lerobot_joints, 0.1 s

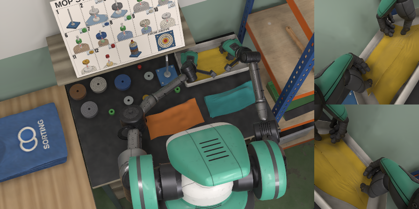R joints 44 15 -8 65 37 -56 -30, 693 -227 23, 21 4 -98, 88 43 20, 22, tips 16 30 123, 21 66 125, 4 66 126, -12 67 121, -28 69 109. L joints 75 6 -86 60 29 -51 58, 660 -61 22, 19 2 -98, -95 25 -18, 22, tips 14 -30 124, 21 -66 126, 4 -67 125, -13 -67 122, -28 -69 110. Torso joints 247. Base. Camera -278 143 1709, 41 -1 -91, -12 -99 -4
{"right_j1.pos": 44.4, "right_j2.pos": 14.7, "right_j3.pos": -8.3, "right_j4.pos": 64.8, "right_j5.pos": 36.7, "right_j6.pos": -55.8, "right_j7.pos": -30.5, "right_grip.pos": 22, "right_thumb_x.pos": 15.5, "right_thumb_y.pos": 29.6, "right_thumb_z.pos": 123.4, "right_index_x.pos": 21.2, "right_index_y.pos": 66.3, "right_index_z.pos": 125.2, "right_middle_x.pos": 4.1, "right_middle_y.pos": 66.1, "right_middle_z.pos": 125.6, "right_ring_x.pos": -12.4, "right_ring_y.pos": 67.2, "right_ring_z.pos": 121.4, "right_little_x.pos": -28.0, "right_little_y.pos": 69.4, "right_little_z.pos": 109.2, "left_j1.pos": 75.5, "left_j2.pos": 6.0, "left_j3.pos": -86.5, "left_j4.pos": 59.8, "left_j5.pos": 28.8, "left_j6.pos": -50.8, "left_j7.pos": 57.5, "left_grip.pos": 22, "left_thumb_x.pos": 13.6, "left_thumb_y.pos": -29.8, "left_thumb_z.pos": 123.6, "left_index_x.pos": 21.0, "left_index_y.pos": -65.9, "left_index_z.pos": 125.7, "left_middle_x.pos": 3.7, "left_middle_y.pos": -66.6, "left_middle_z.pos": 125.0, "left_ring_x.pos": -12.6, "left_ring_y.pos": -66.8, "left_ring_z.pos": 121.7, "left_little_x.pos": -27.7, "left_little_y.pos": -68.7, "left_little_z.pos": 109.6, "t1.pos": 247.3, "forward.pos": 0.0, "left.pos": 0.0, "turn_left.pos": 0.0}

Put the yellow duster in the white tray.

{"right_j1.pos": 43.8, "right_j2.pos": 14.9, "right_j3.pos": -8.1, "right_j4.pos": 65.3, "right_j5.pos": 36.9, "right_j6.pos": -55.9, "right_j7.pos": -30.6, "right_grip.pos": 27, "right_thumb_x.pos": 15.4, "right_thumb_y.pos": 24.8, "right_thumb_z.pos": 124.5, "right_index_x.pos": 21.2, "right_index_y.pos": 66.5, "right_index_z.pos": 125.2, "right_middle_x.pos": 3.8, "right_middle_y.pos": 65.9, "right_middle_z.pos": 125.9, "right_ring_x.pos": -12.4, "right_ring_y.pos": 67.1, "right_ring_z.pos": 121.4, "right_little_x.pos": -27.9, "right_little_y.pos": 69.2, "right_little_z.pos": 109.1, "left_j1.pos": 75.0, "left_j2.pos": 6.2, "left_j3.pos": -86.6, "left_j4.pos": 61.3, "left_j5.pos": 28.1, "left_j6.pos": -51.7, "left_j7.pos": 58.6, "left_grip.pos": 28, "left_thumb_x.pos": 15.8, "left_thumb_y.pos": -23.6, "left_thumb_z.pos": 124.7, "left_index_x.pos": 20.9, "left_index_y.pos": -65.9, "left_index_z.pos": 125.9, "left_middle_x.pos": 3.5, "left_middle_y.pos": -66.3, "left_middle_z.pos": 125.2, "left_ring_x.pos": -12.6, "left_ring_y.pos": -66.8, "left_ring_z.pos": 121.7, "left_little_x.pos": -27.7, "left_little_y.pos": -68.5, "left_little_z.pos": 109.5, "t1.pos": 247.0, "forward.pos": -0.2, "left.pos": -0.3, "turn_left.pos": 0.0}
